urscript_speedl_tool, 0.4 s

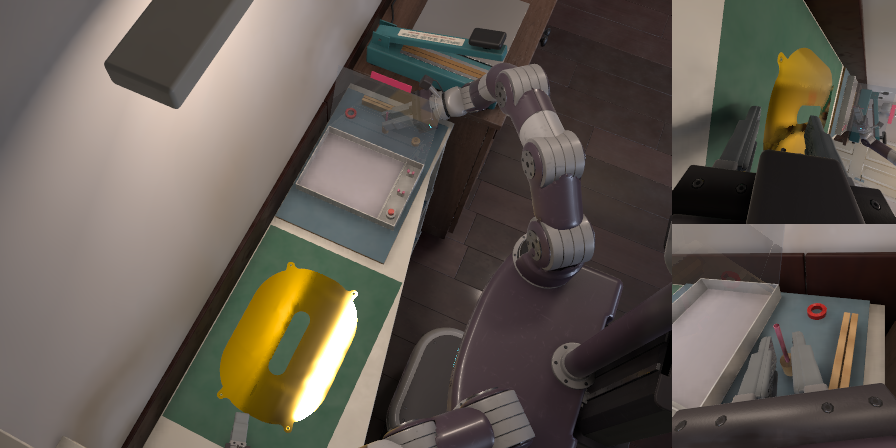R 126 1360 897, -90 44 -1, 0 1 100, 20. L -205 1371 153, 0 52 85, 24 -83 51, 50. Base. Camera 1419, 0 91 41, 100 0 0

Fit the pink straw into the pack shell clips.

speedl(in_tool([0.001, -0.001, 0.001, 0.00, 0.01, 0.00]), a=5) # right
rq_move(217) # right
speedl(in_tool([0.000, 0.000, 0.000, 0.00, 0.00, 0.00]), a=5) # left
rq_move(119) # left
set_base([0.000, 0.000, 0.000])
